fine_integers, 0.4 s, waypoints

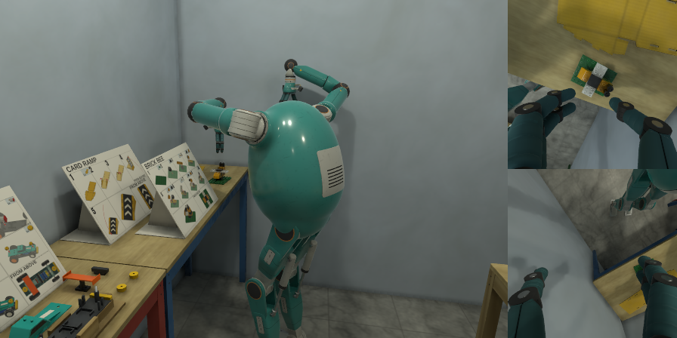R 294 -414 381, 0 1 -100, 0 100 1, 126, tips 0 -75 146, 12 74 147, -12 74 147. L 502 -81 180, 0 0 -100, 76 -65 0, 48, tips 0 33 146, 12 -32 147, -12 -32 146. Base. Camera -854 1237 568, 62 -74 -26, -76 -65 2
29364,-41407,38052,6,-31407,-174,12610,0,-7489,14559,1152,7363,14674,-1151,7363,14674,50161,-8056,18014,-28571,-13048,-75,4840,0,3342,14552,1152,-3226,14660,-1151,-3190,14643,0,0,0

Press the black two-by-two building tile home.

29415,-41420,37995,8,-31399,-176,12610,0,-7487,14559,1151,7360,14675,-1152,7360,14675,50221,-8074,18167,-28568,-13044,-82,4998,0,3419,14536,1151,-3315,14650,-1152,-3279,14633,-6,-5,0
